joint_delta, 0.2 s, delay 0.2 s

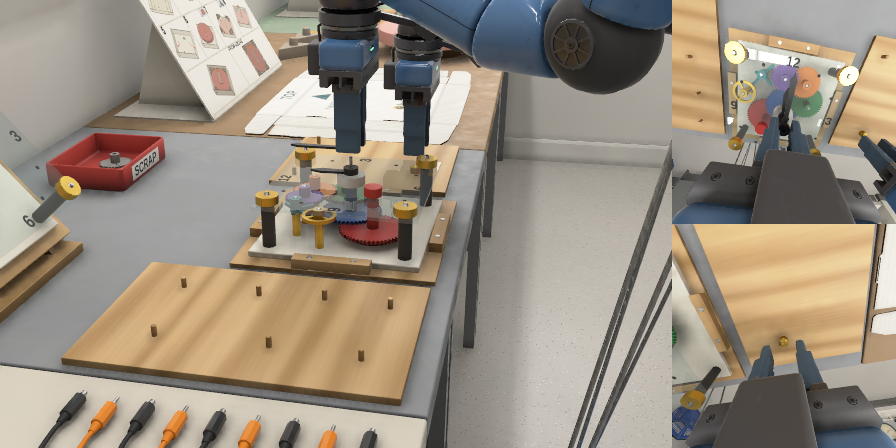R joints 4 -8 106 0 -98 -3, 383 -238 54, 0 0 -100, -2 -100 0, 34. L joints -34 12 95 0 -107 34, 433 -28 123, 0 0 -100, -2 -100 0, 17. Torso joints 831. Base. Camera 231 913 440, 21 -89 -40, -97 -22 -1

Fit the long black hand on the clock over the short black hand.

L502500491500509497483 B500500500
